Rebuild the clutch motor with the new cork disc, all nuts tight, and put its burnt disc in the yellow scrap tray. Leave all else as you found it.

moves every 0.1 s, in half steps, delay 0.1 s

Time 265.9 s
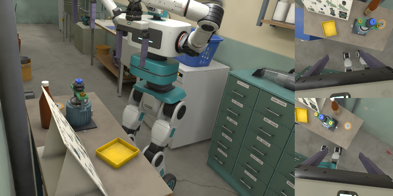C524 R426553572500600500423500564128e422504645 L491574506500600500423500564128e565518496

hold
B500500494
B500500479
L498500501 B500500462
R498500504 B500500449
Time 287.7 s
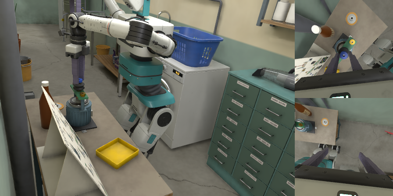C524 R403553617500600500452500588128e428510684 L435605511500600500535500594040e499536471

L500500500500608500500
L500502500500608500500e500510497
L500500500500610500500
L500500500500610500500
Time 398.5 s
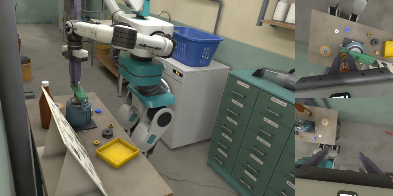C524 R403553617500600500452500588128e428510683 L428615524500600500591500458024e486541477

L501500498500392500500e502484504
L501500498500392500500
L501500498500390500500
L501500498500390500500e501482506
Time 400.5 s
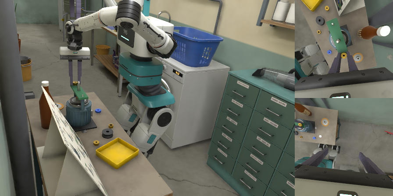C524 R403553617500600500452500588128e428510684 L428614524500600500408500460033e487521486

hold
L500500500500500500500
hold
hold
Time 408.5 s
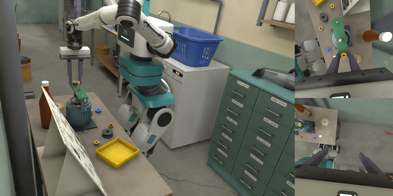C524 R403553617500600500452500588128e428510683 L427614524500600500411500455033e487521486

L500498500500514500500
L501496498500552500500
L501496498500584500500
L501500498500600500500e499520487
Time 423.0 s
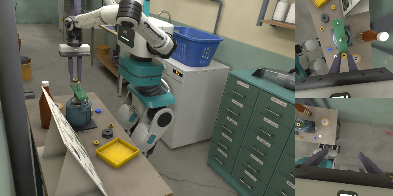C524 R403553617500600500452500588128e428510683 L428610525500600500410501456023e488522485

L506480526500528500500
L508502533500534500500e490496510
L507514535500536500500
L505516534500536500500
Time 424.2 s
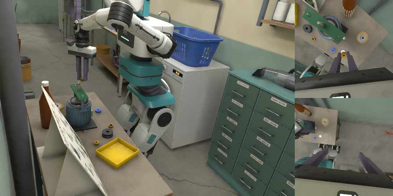C524 R403553617500600500452500588128e428510683 L432617544500600500405500532023e480525490

L506526526500536500500
L504526525500536500500
L505528524501536498500
L505528524500536500500
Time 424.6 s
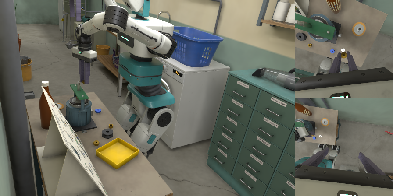C524 R403553617500600500452500588128e428510683 L433623550500600500418500558023e475529493

L505528524502534501500e482514514
L505530524502536501500
L505530521500536500500
L504530522500536500500
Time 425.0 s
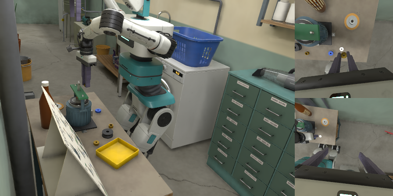C524 R403553617500600500452500588128e428510683 L434630555500600500440500580023e470534496

L504530522500536500500
L505532521500536500500
L505532521500536500500
L505532521500536500500e483514520
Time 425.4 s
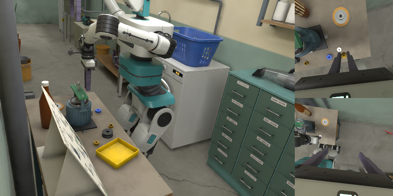C524 R403553617500600500452500588128e428510683 L435637560500600500465500593023e466540499

L503532520500536500500e484516518
L504536522502534501500
L504548518502530501500
L502558514500524500500
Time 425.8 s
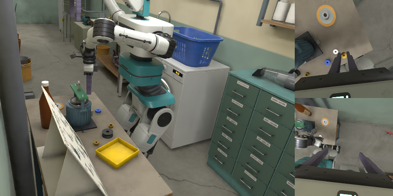C524 R403553617500600500452500588128e428510683 L436644564500600500487500599023e463543502

L501558508500512500500
L500550503
L500536500
L500524500
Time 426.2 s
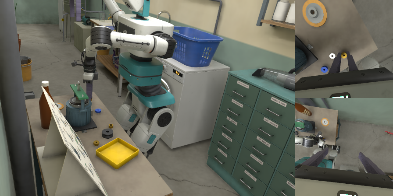C524 R403553617500600500452500588128e428510683 L436656566500600500495500600023e460551505

hold
hold
L500500500
hold
L500500500500500500516
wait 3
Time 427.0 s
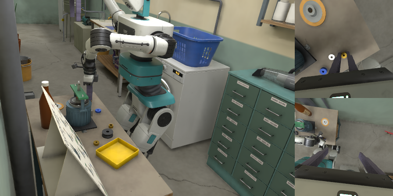C524 R403553617500600500452500588128e428510683 L436658566500600500495500600023e460553505

hold
hold
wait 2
L500484500e502482501
L500464497500502500518
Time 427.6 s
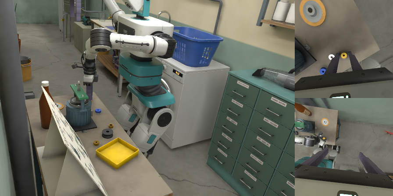C524 R403553617500600500452500588128e428510683 L436658566500600500495500600039e460552505

L498444493500506500500
L493434485500510500500
L487424471500520500500
L482418457498532499500
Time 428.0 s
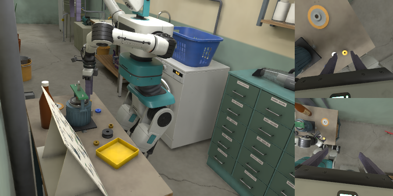C524 R403553617500600500452500588128e428510683 L435645563500600500501500600057e464544500

L479416450498536499500e535462462
L478418449500536500500e537466463
L478420449500536500500e536468467
L480420449498536499500e533476472
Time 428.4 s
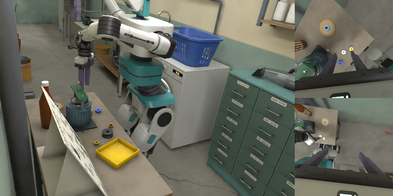C524 R403553617500600500452500588128e428510683 L431629554499600500525500597057e470538494

L484424447498538499500e534478473
L488432442500538500500e534482473
L493438438500536500500
L500446436498536499500
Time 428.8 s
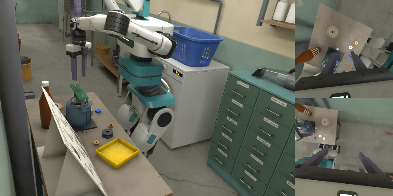C524 R403553617500600500452500588128e428510683 L427610540500600501554500584057e480532485

L507456433498536499500
L515466429500536500500
L524476423500536500500e554502460
L531488421498536499500e555506461
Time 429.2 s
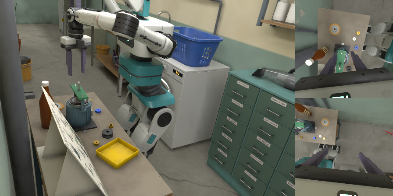C524 R403553617500600500452500588128e428510683 L429602527500600501573500569057e487533479

L529512432498530499500e548518465
L523540448500522500500e536528472
L514560471500512500500
L504568491
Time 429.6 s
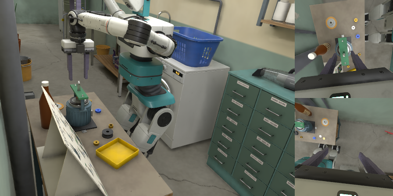C524 R403553617500600500452500588128e428510684 L435604512500600501586500551057e498536471

L500560500
L499544502
L499522502
hold
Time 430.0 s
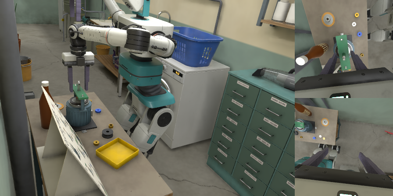C524 R403553617500600500452500588128e428510683 L435617511500600500587500549057e498543470

hold
L500500500500500500460
L500500500500500500460
L500500500500500500460
L500498500500500500460
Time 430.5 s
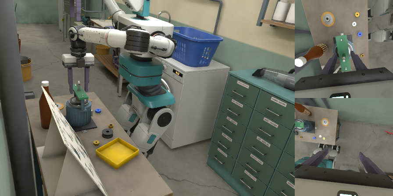C524 R403553617500600500452500588128e428510683 L435618511500600500587500549044e498543470

L500498500500500500490
L500498500500500500490
L500500500500500500490
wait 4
L500472500
L500444500e505470506
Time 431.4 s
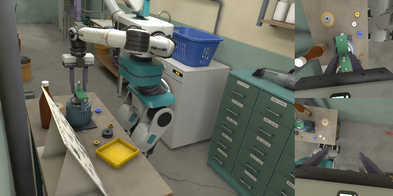C524 R403553617500600500452500588128e428510683 L435617511500600500587499549042e498542470

L500426500
L498422503
L482430521500504500500
L465446544500508500500
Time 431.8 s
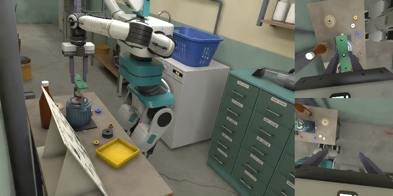C524 R404553616500600500452500588128e428510683 L435601511500600501587500549042e497535472

L450472562498510499500e439476547
L441494574500510500500e428484554
L441508578499512502500e430496555
L445518579500514503500e433508555
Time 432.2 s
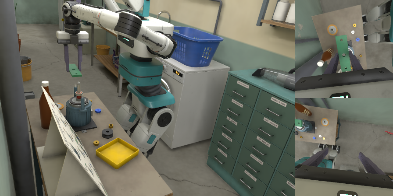C524 R403553617500600500452500588128e428510683 L423596526501600500591499542042e482531484

L453534577502514501500e440516552
L460548575502514501500e446520550
L472564566500516503500e454528543
L483574557500516503500e465532531
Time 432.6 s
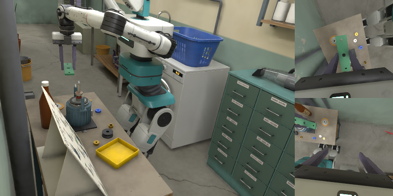C524 R403553617500600500452500588128e428510683 L414605543501600500595500532042e470536495

L495584548500514500500
L505588541500512500500
L511592535502512501500
L514590532502512501500
